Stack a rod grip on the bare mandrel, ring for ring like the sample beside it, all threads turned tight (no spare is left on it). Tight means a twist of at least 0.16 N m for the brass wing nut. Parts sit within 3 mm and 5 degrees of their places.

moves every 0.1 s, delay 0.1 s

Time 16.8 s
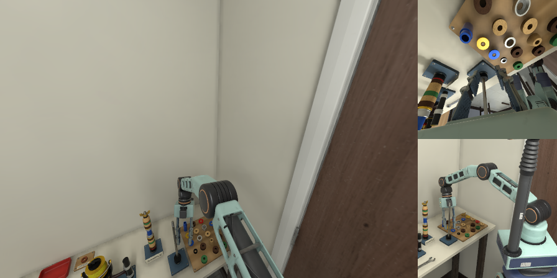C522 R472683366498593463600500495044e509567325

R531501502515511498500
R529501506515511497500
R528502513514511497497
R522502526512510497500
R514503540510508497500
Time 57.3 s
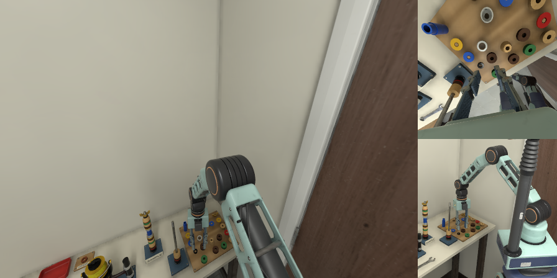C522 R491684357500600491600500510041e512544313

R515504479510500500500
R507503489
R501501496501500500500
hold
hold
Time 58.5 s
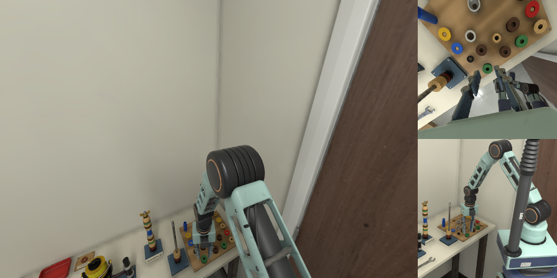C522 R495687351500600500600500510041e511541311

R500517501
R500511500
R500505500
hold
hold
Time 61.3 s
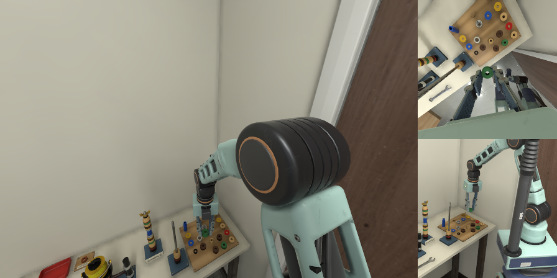C522 R495640351500600501600500509029e523517283

R466463500
R459474500
R452485500
R450493500
R458499500
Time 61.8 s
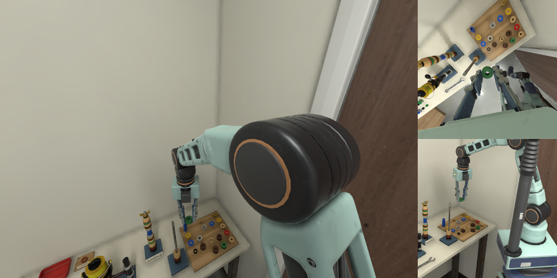C522 R474625351500600500600500510029e516519283

R468501500
R483501500
R495501500
hold
R500500500
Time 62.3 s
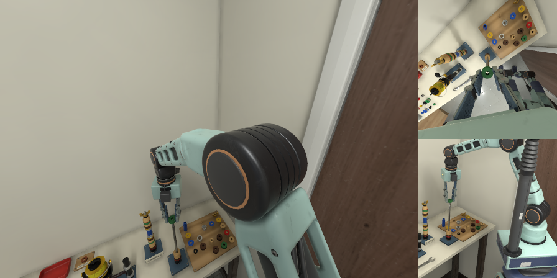C522 R463625351500600500600500510029e512521285

R499500500500500500507
R500501500
R500503500
R500505500
R500506500
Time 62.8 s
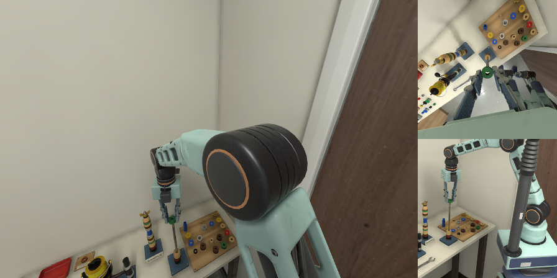C522 R463626351500600500600500510030e512522286

R500505500
R500503500
hold
hold
R500510500498500500500
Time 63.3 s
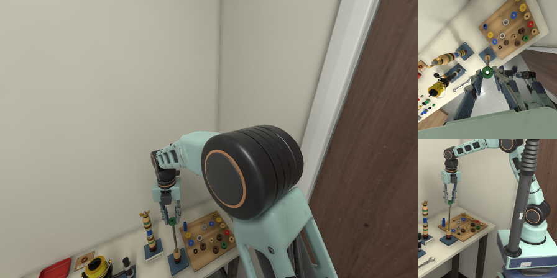C522 R463627351500600500600500510030e512522286

R500522500494500499500
R499532502489500499500
R499538503486500499500
R500541503484500498500
R500541503483500498505
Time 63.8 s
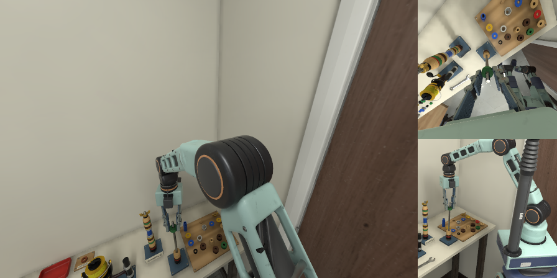C522 R463642351502598482600500509030e506536302

R499541503484500499500
R500542503484500499500
R499541503484500499500
R499541503484500499500
R500536502486501499500
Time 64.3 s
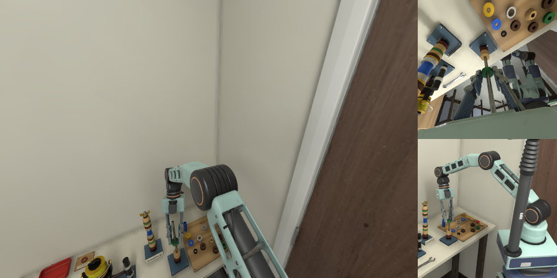C522 R463665353505587451600500510030e501567322

R500530501490501499500
R500518500495500500500
R500508500499500500511
hold
hold
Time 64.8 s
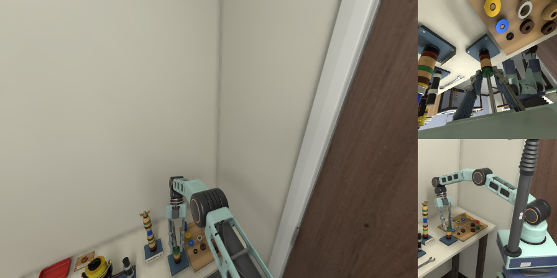C522 R463676353505580440600500509035e499583326

hold
hold
hold
R498499514502500500500
R499498527505500500500
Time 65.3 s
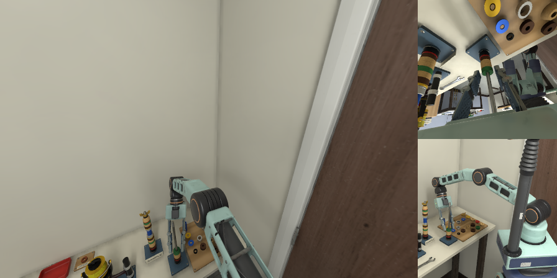C522 R462676356505581442600500509041e499585326

R506499529508499501500
R515500525509497501500
R527503519511496502500
R537507513513495502500
R546506510515493502500
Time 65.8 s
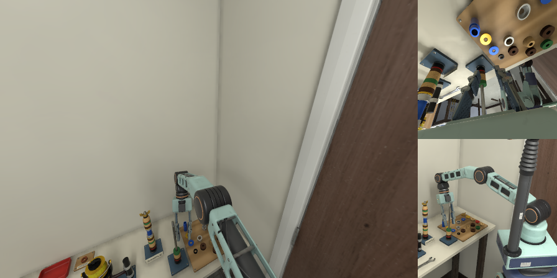C522 R473677367506590457599500515041e504575326

R550507510516492503500
R552508510516493503500e523454488
R552509510516493504500e523462488
R550509514515493504500e526474493
R548508520513493503500
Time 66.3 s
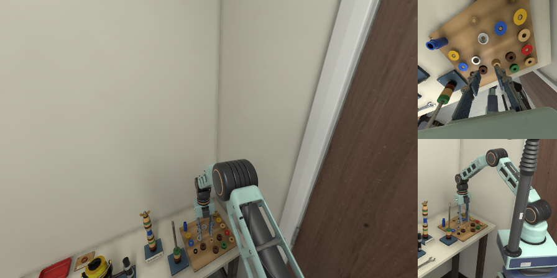C522 R501681374503599487596501528041e518552321

R544508528510495503500
R538508534508496502500
R529507535505498501500
R519505531503499501500
R510503519
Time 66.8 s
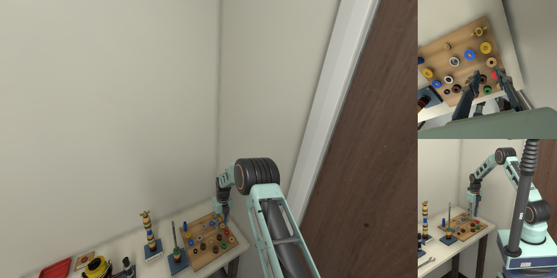C522 R520685390499600499594501535041e530556325

R504501507
hold
hold
hold
hold
hold
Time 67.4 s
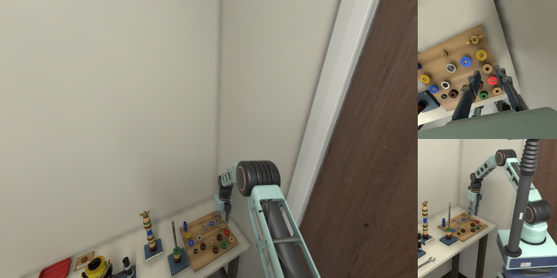C522 R521685392500600500594500535041e531557326

hold
R500506500
R500513500
R500518500
R500517500
R500511500
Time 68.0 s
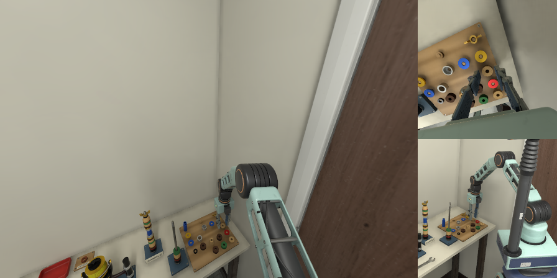C522 R521691392500600500594500535041e531560328

R500505499
R500501500
hold
R500500500500500500483
hold
hold
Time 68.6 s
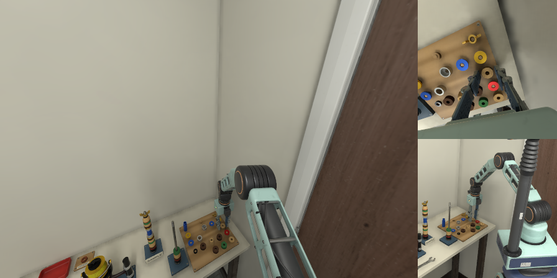C522 R521693392500600500594500535039e531562329

hold
hold
hold
hold
R500500500500500500490
hold
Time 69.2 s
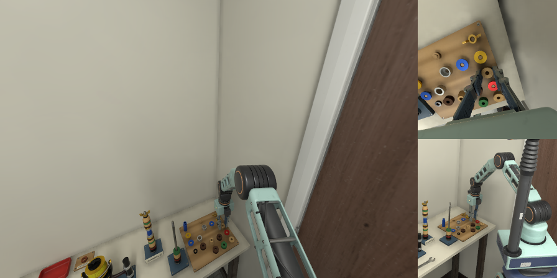C522 R521693392500600500594500535030e531562329

hold
hold
hold
R502486501500501500500
R503471502
R504457502500502500500
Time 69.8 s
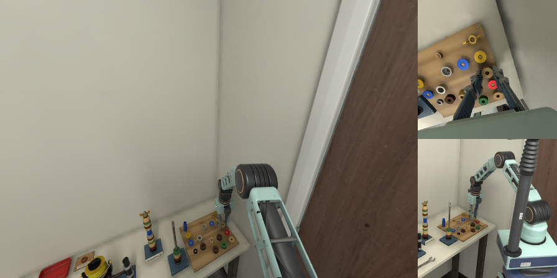C522 R522687393500600500594500534030e531558327

R502451501499503500500
R499448500499503499500
R496448497499503499500
R492448493500503500500
R488450490500503500500
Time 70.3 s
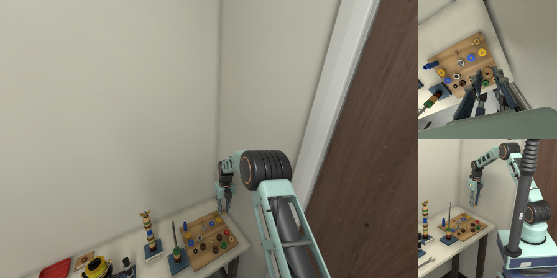C522 R521662392500600500596500529030e531546319

R481453486499504500500
R476458483499504500500
R471462479499503500500
R467467476499503500500
R464473474500504500500
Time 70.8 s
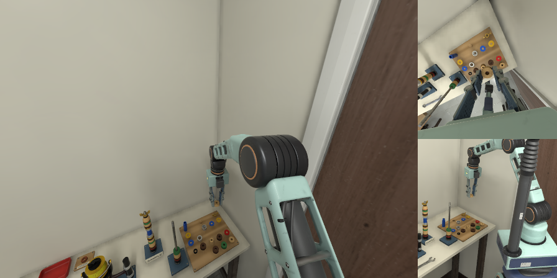C522 R506636382500600500598500522030e526530304

R461477473500504500500
R460482472499503500500
R459486471499503500500
R458488470500503501500
R458490469500503501500
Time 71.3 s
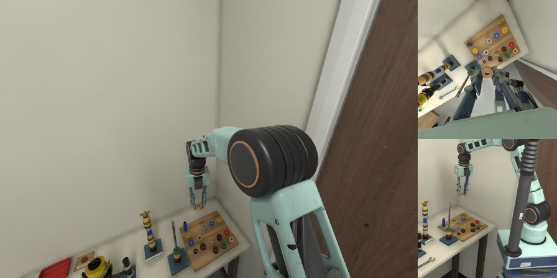C522 R484626366500600501599500515030e519523292

R457493469499504500500
R458497470499504500500
R464500475
R474501482500502501500
R486502490
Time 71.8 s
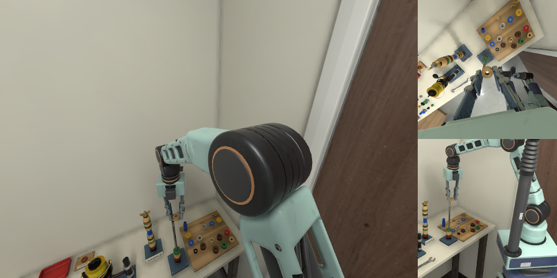C522 R464625352500600500600500510030e513521286

R496501497
hold
hold
R500500500500500500506
R500502500
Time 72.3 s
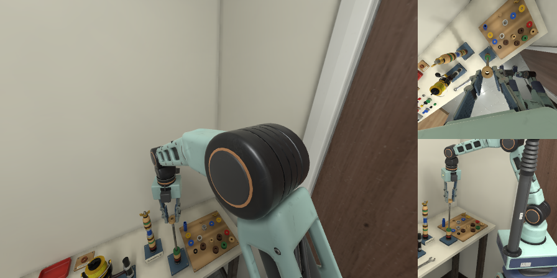C522 R463625351500600500600500509030e513521286

R500503500
R500505501
R500506501
R500505500
R500503500
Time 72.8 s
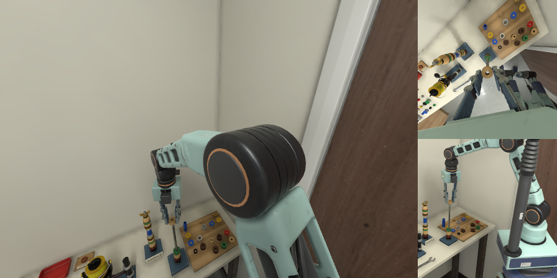C522 R463627351500600500600500509030e512522286

hold
hold
hold
R500510500498500500500
R500521501495500499500
R500530502490500499500
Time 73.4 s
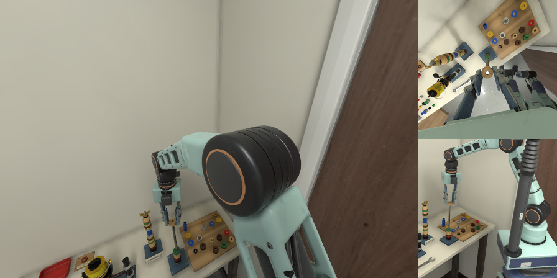C522 R463632351500600497600500509030e511524290

R499535503486500499500
R499537503484500499500
R499539503483500498500
R500539503483500499500
R500539502484500499500
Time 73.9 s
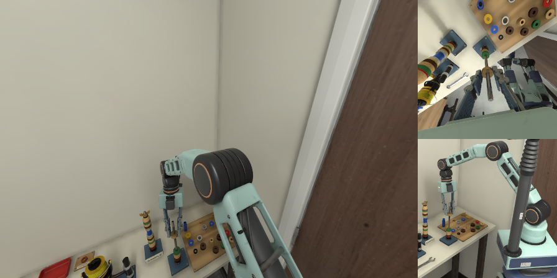C522 R463652352503594466600500509030e505545311

R500538502485500499500
R499539502485500498500
R500535502486500499500
R500527502490500500500
R500516501495500500500
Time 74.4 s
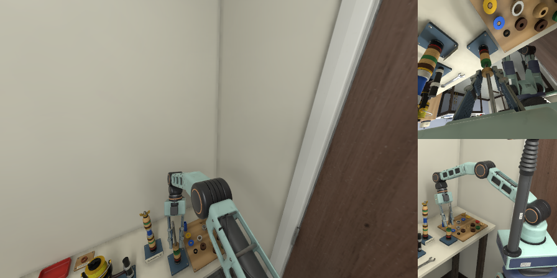C522 R463671353505582443600500509030e501576325

R500507500499500500511
R500502500
hold
hold
hold
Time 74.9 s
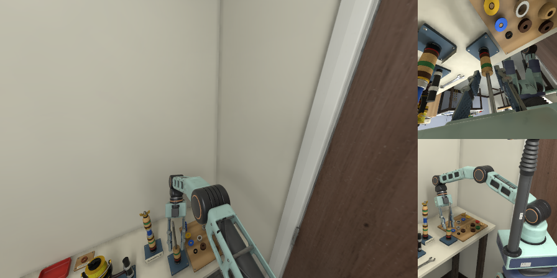C522 R463673353505581442600501509041e500579326

hold
R499498511502500500500
R498498523505500500500
R502500529507501500500
R507502529509503501500
R517507524511505501500
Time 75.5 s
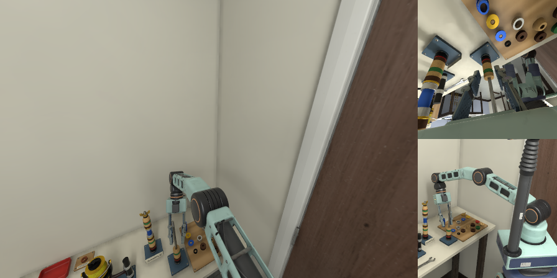C522 R463672363504586449600500508041e501582327

R525511518514506501500
R530512515515507500500
R530512513515507500500
R530513510515507500500
R530512505516507499500
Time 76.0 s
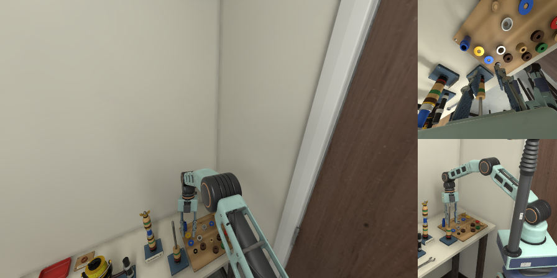C522 R476678372499595469600500497041e508566325

R530512496516507498500
R528512487514507498500
R522510482512505499500
R515507481509503499500
R507503488504502499500
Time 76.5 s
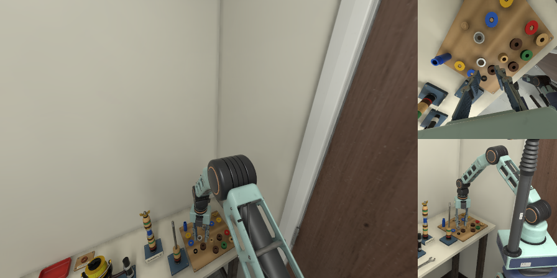C522 R492685367499600498599501484041e512546315

R502501496
hold
hold
hold
hold
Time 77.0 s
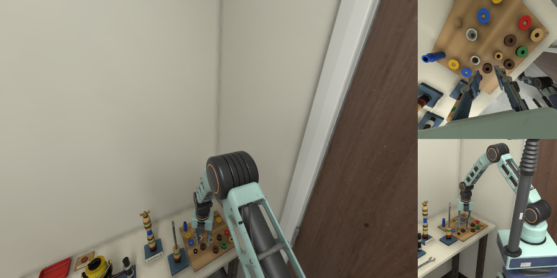C522 R493685365500600500599500483041e511545314

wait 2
R500507500
R500514500
R499517500
R499516500
R500511500
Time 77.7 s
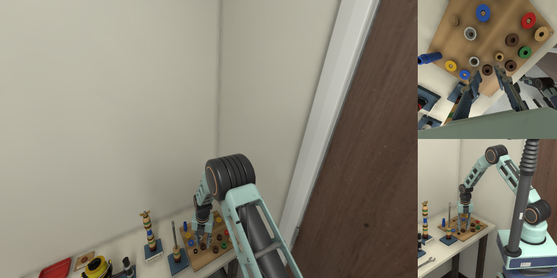C522 R493691365500600500599500483041e510550317

R500505500
R500501500
hold
R500500500500500500483
hold
hold
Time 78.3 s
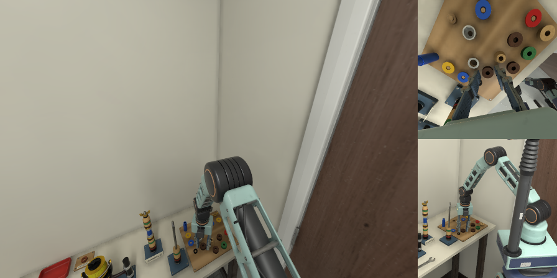C522 R493693365500600500599500483039e510551317

hold
hold
hold
hold
R500500500500500500490
hold
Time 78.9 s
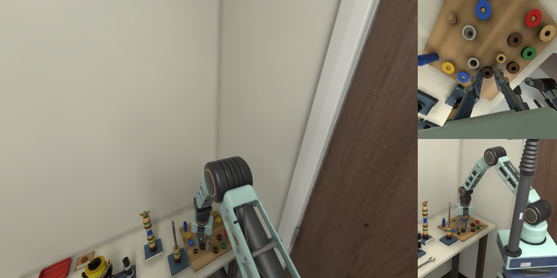C522 R493693365500600500599500483030e510551317

hold
hold
hold
R500487500500499500500
R500472499500498500500
R500458499500497500500
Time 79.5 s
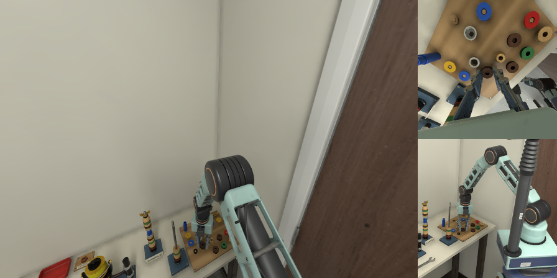C522 R493687365500600500599500485030e511546315

R499453500500497500500
R498449501499497499500
R497449500499496499500
R495449501500496500500
R493449501500496500500
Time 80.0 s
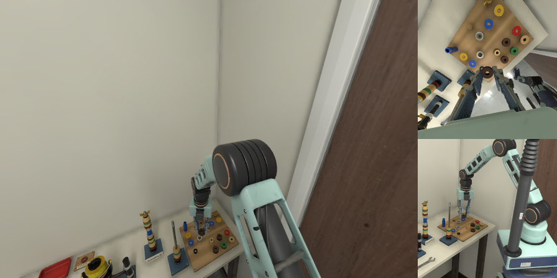C522 R491660365500600501600500491030e516532303

R489449501499496500500
R486451502499496500500
R481453503500496500500
R476456502500496500500
R470463498500495499500
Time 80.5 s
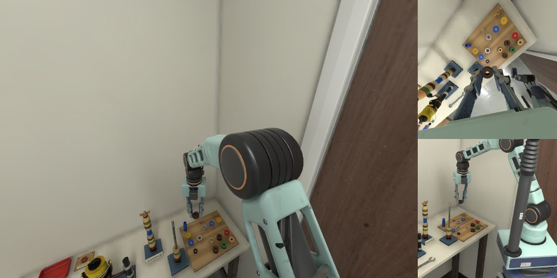C522 R482633366500600500600500499030e517525294

R467473492500495499500
R466484478500495500500
R467492467499495501500
R475497468500496500500
R483500475500497500500
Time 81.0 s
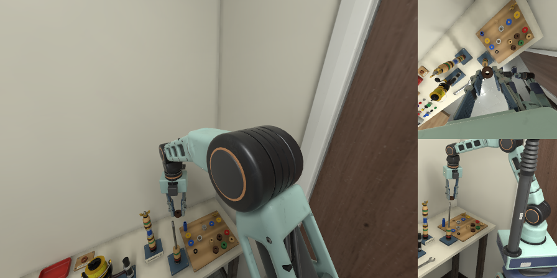C522 R465624355500600501600500508030e513522287

R491502486
R497501495
hold
hold
hold
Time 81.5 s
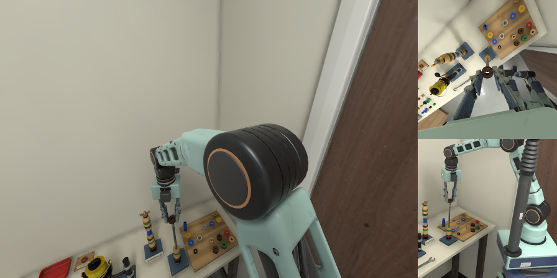C522 R463625351500600500600500510030e512521285

R500500500500500500506
R500502500
R500503500
R500505501
R500505501
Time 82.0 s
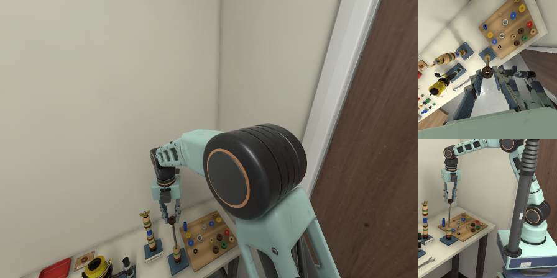C522 R463626351500600500600500510030e512522286

R500505500
R500503500
hold
hold
R500512500497500500500
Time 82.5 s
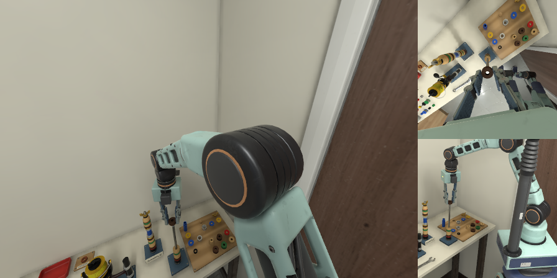C522 R463627351500600500600500510030e512522286

R500524501494500499500
R499535503489500499500
R499541503484500499500
R500544503482500499500
R500544503483500499500
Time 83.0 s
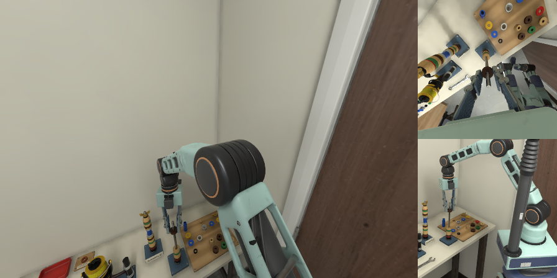C522 R463646352502597476600500510030e506537304

R500543502483500499500
R500543502484500498500
R499539502486500498500
R499531501489500499500
R500519501
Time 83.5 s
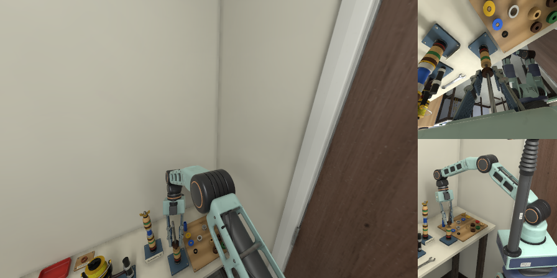C522 R463667353505586450600499510030e501566322

R500509500498501501511
hold
R500500500501500500500
hold
hold
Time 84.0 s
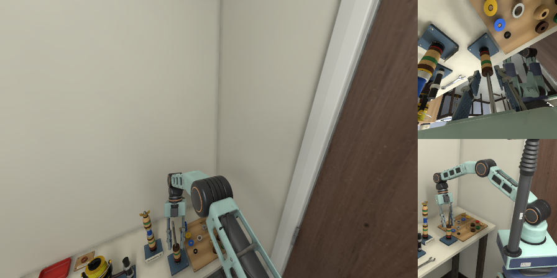C522 R463670353505586449600500509041e501568323

hold
R499499513502500500500
R497498526504500500500
R495502535507498501500
R494507538510496501500
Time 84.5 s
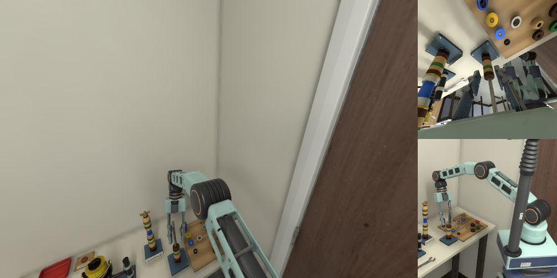C522 R461670363505589454599500511041e500575324

R495513534513494502500
R498519529515492503500
R504519523516491503500
R510519517516491503500
R516518511516491504500
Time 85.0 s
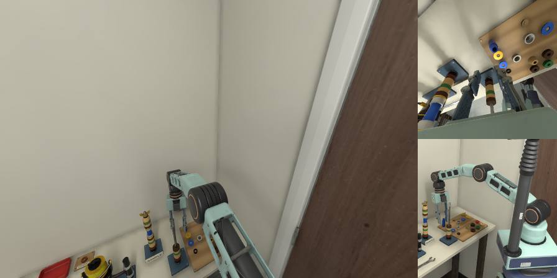C522 R462678376506597477597500523041e498575324

R521516506515492505500
R521513503513494504500
R517510501509496503500
R509505500505498502500
hold
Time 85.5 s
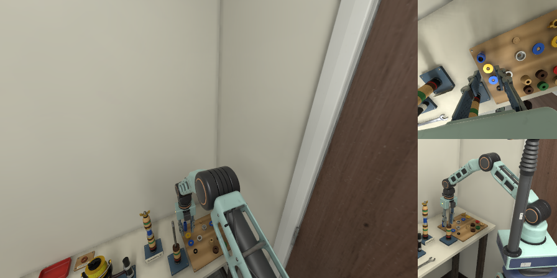C522 R472685379500600500594500535041e505558320

hold
hold
R500501500
hold
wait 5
R500506500
